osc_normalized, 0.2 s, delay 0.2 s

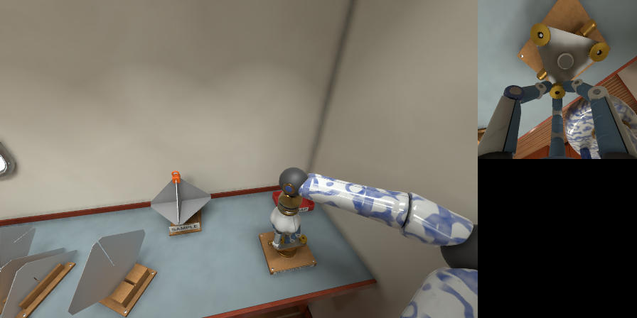R 414 85 115, 0 1 -100, -82 -57 0, 19, tips 0 -18 145, 15 9 146, -15 9 146. Base. Camera 28 165 669, 83 13 -54, 16 -99 0

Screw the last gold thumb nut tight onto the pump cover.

[-0.001, 0.000, -0.034, 0.000, 0.000, 0.000, 0.94, 0.000, 0.000, 0.000, 0.000, 0.000, 0.000, 0.000, 0.000, 0.000, 0.000, 0.000, 0.000]
